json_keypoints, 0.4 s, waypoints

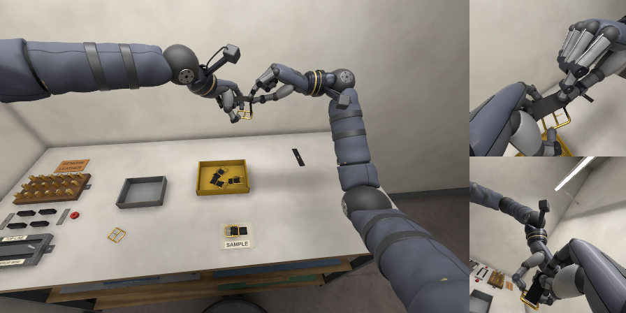R 579 -52 380, -3 81 -59, 3 59 81, 0, tips 16 42 123, 16 56 124, 6 45 62, -10 43 56, -22 42 51. L 589 -18 318, -12 -45 -88, -97 24 1, 21, tips 18 -21 107, 17 -70 108, 6 -44 67, -10 -42 59, -21 -41 53. Base. Head 0 46. Camera 131 0 621, 69 0 -72, 0 -100 0
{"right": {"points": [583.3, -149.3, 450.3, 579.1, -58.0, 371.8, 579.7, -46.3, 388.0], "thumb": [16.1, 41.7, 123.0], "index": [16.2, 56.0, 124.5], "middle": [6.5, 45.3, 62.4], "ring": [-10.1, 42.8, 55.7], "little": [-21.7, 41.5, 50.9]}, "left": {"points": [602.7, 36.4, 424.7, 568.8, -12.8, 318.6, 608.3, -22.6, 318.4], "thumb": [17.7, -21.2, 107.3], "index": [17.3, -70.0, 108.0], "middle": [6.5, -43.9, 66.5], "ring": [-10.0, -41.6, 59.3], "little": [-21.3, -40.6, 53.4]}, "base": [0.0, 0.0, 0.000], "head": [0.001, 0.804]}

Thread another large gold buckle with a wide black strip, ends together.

{"right": {"points": [583.6, -152.6, 441.2, 579.5, -57.5, 367.5, 580.1, -46.6, 384.2], "thumb": [16.3, 47.5, 120.6], "index": [17.4, 49.0, 122.3], "middle": [6.4, 45.2, 62.7], "ring": [-10.5, 42.3, 55.8], "little": [-20.9, 40.7, 51.7]}, "left": {"points": [602.6, 36.3, 424.7, 575.9, -14.7, 318.6, 601.1, -20.9, 318.5], "thumb": [17.5, -23.2, 106.3], "index": [17.9, -65.9, 106.8], "middle": [6.5, -44.0, 66.2], "ring": [-10.1, -41.7, 58.9], "little": [-21.0, -41.0, 52.6]}}
